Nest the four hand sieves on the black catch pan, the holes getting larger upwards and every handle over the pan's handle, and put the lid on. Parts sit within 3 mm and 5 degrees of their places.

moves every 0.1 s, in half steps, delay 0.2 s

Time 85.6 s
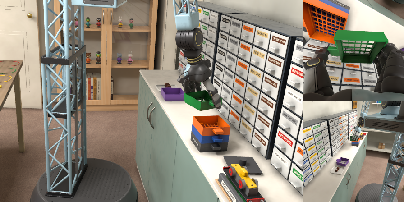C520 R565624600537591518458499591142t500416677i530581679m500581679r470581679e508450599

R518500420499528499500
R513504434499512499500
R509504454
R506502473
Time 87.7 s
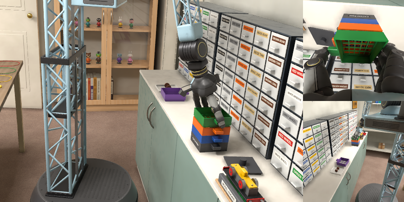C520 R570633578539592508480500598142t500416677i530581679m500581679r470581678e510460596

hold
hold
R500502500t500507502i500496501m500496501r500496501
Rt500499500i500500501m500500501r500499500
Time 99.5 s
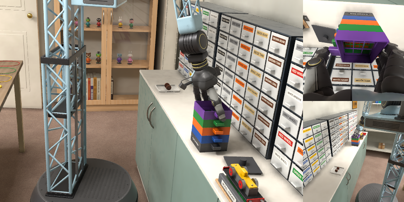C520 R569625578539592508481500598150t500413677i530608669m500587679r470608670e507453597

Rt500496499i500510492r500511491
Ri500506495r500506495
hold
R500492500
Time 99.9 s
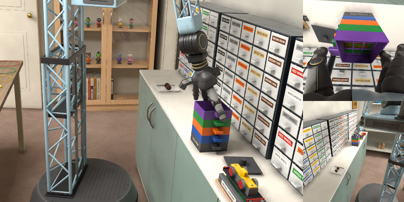C520 R569625578540592508481500598152t500407676i530624657m500590678r470624657e507453597

R500478500
R500462500
R500446500
R501444501
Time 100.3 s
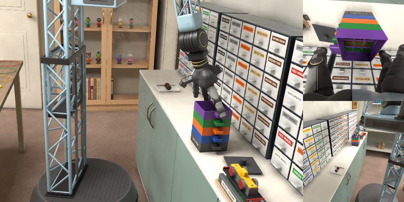C520 R569621578540592508481500598152t500407676i530625656m500590678r470625657e508449599

R501456501
R499474501
hold
R500498500
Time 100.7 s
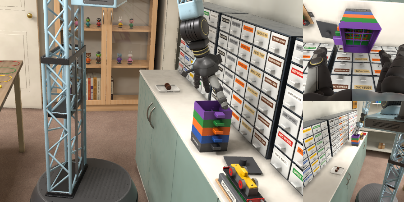C520 R569611578540592508481500598152t500407676i530625656m500590678r470625657e508441604

hold
hold
R496484499497494503500t500504500m500496500
R490468496497486506500t500507500m500493500
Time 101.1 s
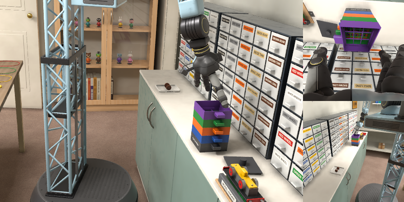C520 R569611578539592508480500598152t500407676i530625656m500590678r470625657e509441604

R491454489496472513500t500509500m500490500
R492450482495462517500t500510500m500490500
R505462464491454522500t500510500m500490500
R520488442487446523500t500508500m500490500
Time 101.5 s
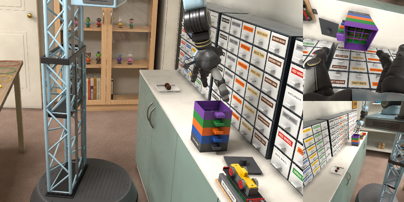C520 R567603576531594512463500593138t500417676i530625656m500579678r470625657e516436615

R534512429483442525500t500507499m500490499
R543526428481440524500t500506499m500489500
R545534435478440521500t500507499m500489500
R544540442475442518500t500507500m500489500
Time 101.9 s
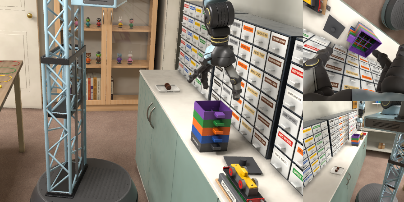C520 R572604563510599510429500570116t500427676i530625656m500566678r470625657e531447624

R545550449474442514500t500508500m500489500
R547558459471440511500t500509500m500489500
R546562466471442509500t500509500m500489500
R545562473471444506500t500509500m500488500
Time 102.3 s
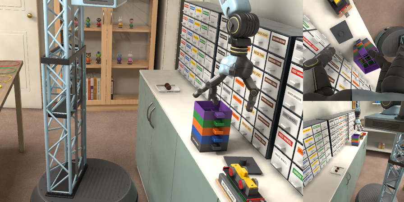C520 R582615550497600492404499528091t500436676i530625656m500551678r470625657e541463628

R541560478475452501500t500509500m500489500
R537556482482464500500t500509500m500495500
R529544489487478499500t500509500m500496500e510544498
R521532495t500510500
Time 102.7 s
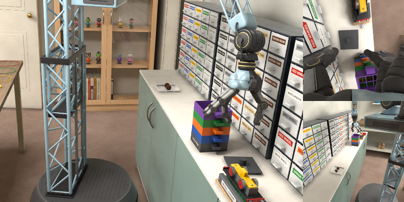C520 R590626546500597478400499499072t500445676i530625656m500540678r470625657e546476630

R513518498t500511500
Rt500501500i500499501m500497500r500499500
R501502499t500505499i500496504m500490498r500497502
Rt500502500i500499500m500501500r500500499
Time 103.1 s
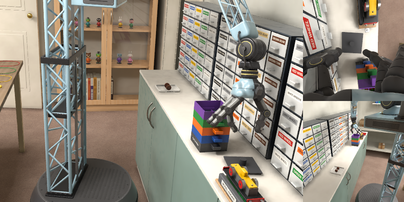C520 R593630545501597475400499495060t500455676i530625657m500538678r470624657e546481630

Rt500502500m500501500r500501499
Rt500504500i500502498m500505501r500502499
Rt500503500
hold
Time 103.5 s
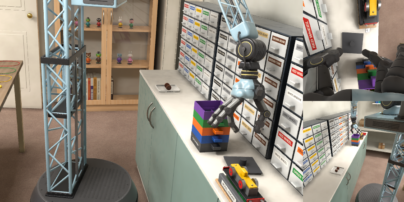C520 R593630545501597475400500495057t500457676i530624657m500537678r470625656e546481630

Rt500501500m500499500
R500512500t500503500m500496500
R503532497t500507500m500492500
R504564496t500510500m500490500
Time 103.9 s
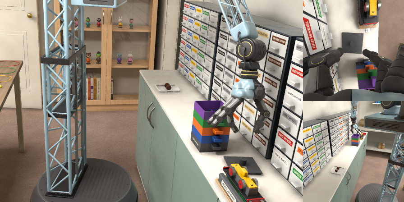C520 R593632545501597475400500495053t500460676i530625657m500536678r470625657e546481630

R505592491t500511500m500489500
R505602491t500512500m500489500
R505594491t500512500m500489500
R503574494t500511500m500495500
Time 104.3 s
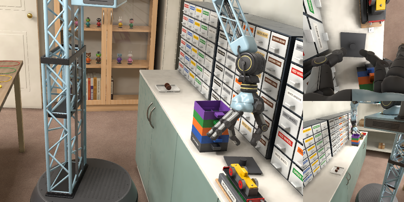C520 R594648543500597475400499495031t500470676i530625657m500524678r470625657e546499628

R501552496t500505500m500495500
R501528496t500501500m500498500
R499518499t500503498i500498502m500489496r500499501
R499510499t500506498i500493506m500486495r500496504
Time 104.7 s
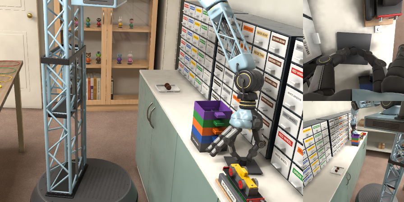C520 R595659542501597475400500495022t500477676i530625657m500522679r470625657e545511626

Rt500507497i500493506m500486495r500494505
Rt500509497i500492506m500486495r500493506
Ri500492506m500485495r500494505
Rt500510497i500492506m500483494r500494504
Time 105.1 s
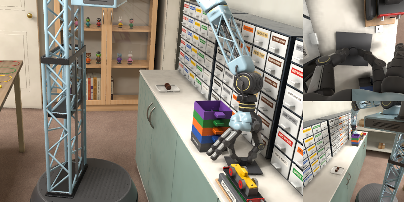C520 R594660542501597475400500495021t500477676i530617663m500521678r470619662e544512626

R499490501t500511497i500492505m500482494r500496503
R497472500t500511496i500494504m500481493r500497502
R496444499t500512496i500495503m500480493r500494504
R492418500t500513496i500494503m500479492
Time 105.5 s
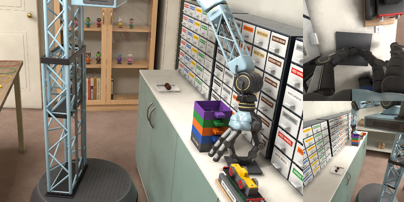C520 R594658542501597475400500495020t500477676i530608669m500520678r470613666e545509626

R490396499500498500500t500514495i500495503m500478491r500494504
R489384498501494501500i500494503m500477491r500495503
R486376501501494501500t500515494i500494503m500476490r500495503e489380501
R482376505501494501500
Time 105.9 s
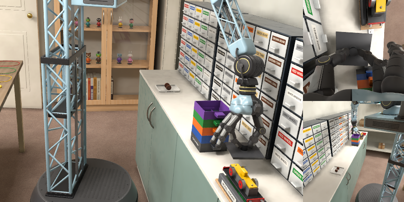C520 R593638542502597474400500493020t500477676i530602673m500520678r470606671e546488627

R478378521501494501500i500496502r500496502
R475384537501492501500
R469410561501492501500i500497501r500496502
R462444587500494503500r500496502
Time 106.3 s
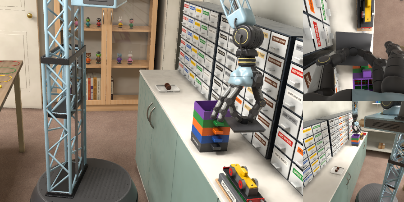C520 R588610547504597475401501487020t500477676i530596676m500520678r470601674e542462631

R458480607500494503500
R455502613501494501500
R451514609501494501500r500498501
R452516602501494501500
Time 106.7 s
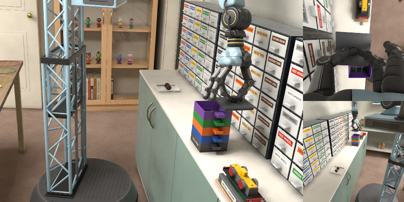C520 R580606566505597475402500483020t500477676i530594676m500520678r470598675e540445642

R455516589501494501500
R463514574
R473508551
R482506532
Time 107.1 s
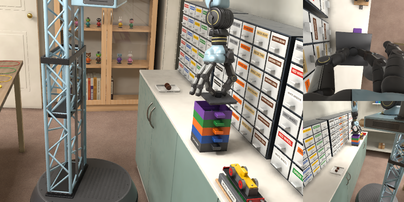C520 R570609585506597475402500479020t500477676i530594676m500520678r470597676e540439648

R490504518
hold
R499498501
hold
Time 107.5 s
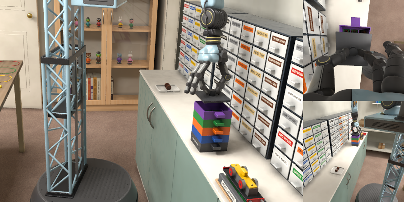C520 R568610590505597476402500479020t500477676i530594676m500520678r470597676e540438650

hold
R500500500
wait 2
R500500497
R502506483499500501500
R505514467497500503500
R505522467
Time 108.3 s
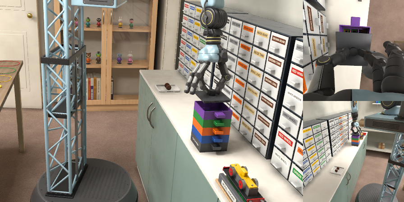C520 R568610589505597476402500479020t500477676i530594676m500520678r470597676e540439650

R506522476499500501500
R501518487
R500514497
R500514500
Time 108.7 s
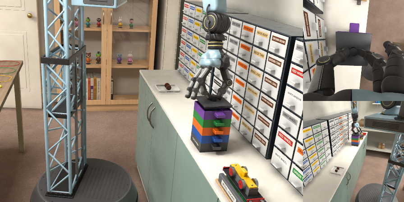C520 R569615583503597475402498479020t500477676i530594676m500520678r470597676e542444647

R500514500
R501508499
R503502500
R503500500
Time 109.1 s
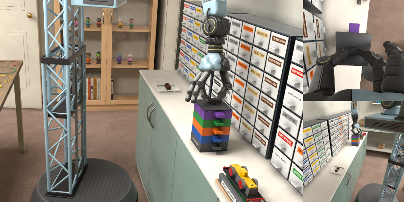C520 R569618583503597475402498479020t500477676i530594676m500520678r470597676e543447647

hold
hold
hold
R500502500t500507498m500487496
Rt500501500m500499500
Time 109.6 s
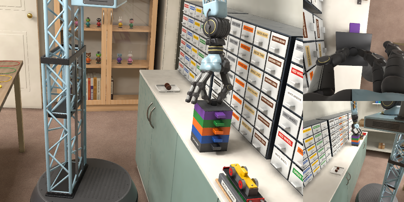C520 R569618583503597474402498479022t500476676i530594676m500521679r470597676e543447647

Rt500499500m500501500
hold
Rt500499500m500500499
Rt500499500m500501500
Rt500495500i500502499m500505500r500502499
R500496500t500490500i500515492m500509500r500514492
R500480500t500485499i500520489m500511499r500517490
R499460499t500485500i500517490m500510500r500516490e488468508
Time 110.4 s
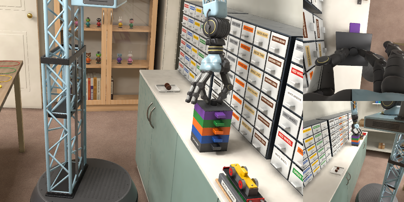C520 R569618583503597475402498479036t500470676i530603672m500529679r470604672e543447647

R490434499t500488500i500514490m500510500r500514490e477446511
R479416497t500490500i500511491m500510500r500511491e465430515
R456416492t500490500i500509493m500511500e455426505
R438428488t500492500m500509500r500504496e449430494
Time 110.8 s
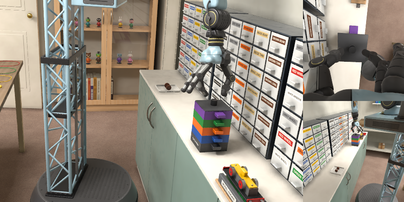C520 R567605583504597474402498479059t500457676i530619661m500539678r470621661e538436649

R437446486t500495500r500505496e453442487
R447460487t500498500e461458489
R463474493e474472493
R477484496r500501499e484484497
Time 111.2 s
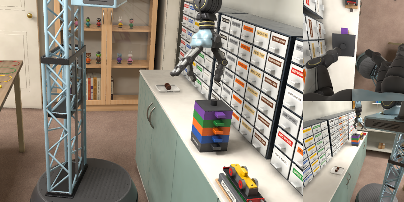C520 R555593580504597474402498479075t500450676i530624657m500548678r470624658e528423647

R489492498e493492499
Re499498501
hold
hold
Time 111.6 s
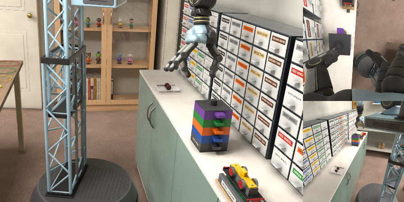C520 R552591579504597474402498479075t500450676i530624657m500548678r470625657e526421646

hold
hold
hold
hold
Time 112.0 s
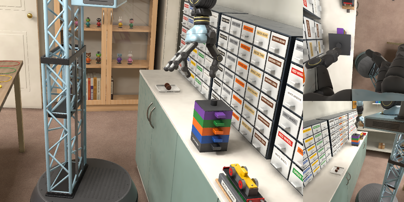C520 R552591579503597474402498479075t500450676i530624657m500548678r470625657e526421647

hold
hold
hold
hold
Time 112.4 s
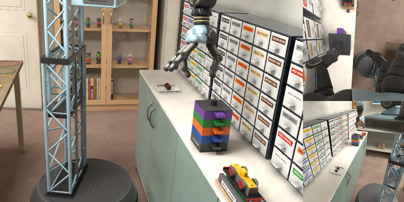C520 R552591579503597474402498479075t500450676i530624657m500548678r470625657e526421647

done
